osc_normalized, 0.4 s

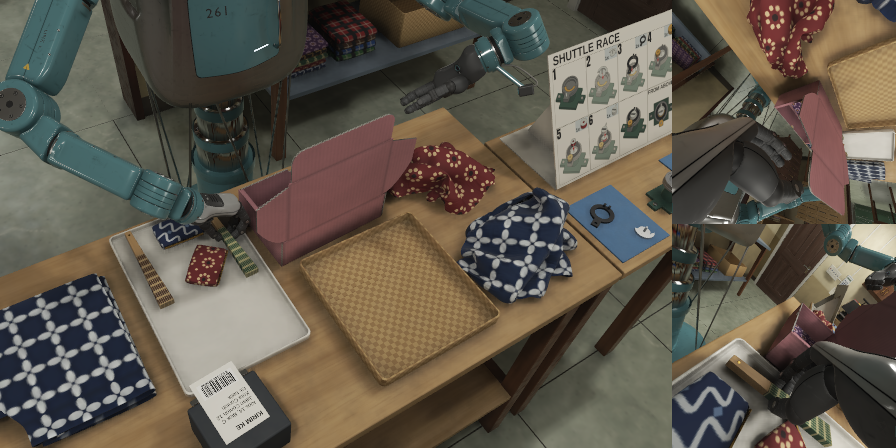R 438 -190 20, 1 8 -100, 3 100 8, 12, tips 15 33 124, 21 59 125, 4 61 125. L 534 158 287, 10 -99 -11, 66 -1 75, 32, tips 15 -23 124, 21 -70 125, 4 -70 125. Base. Camera 1192 -489 1012, -51 39 -76, 53 84 7

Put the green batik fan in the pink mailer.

[0.003, -0.004, 0.120, 0.000, 0.000, -0.007, 1.00, 0.000, 0.000, 0.000, 0.001, -0.007, -0.004, 0.000, 0.000, 0.000, 0.000, 0.000, 0.000, 0.000, 0.000, 0.000, 0.34, 0.000, 0.000, 0.000, 0.000, 0.000, 0.000, 0.000, 0.000, 0.000, 0.000, 0.000, 0.000]
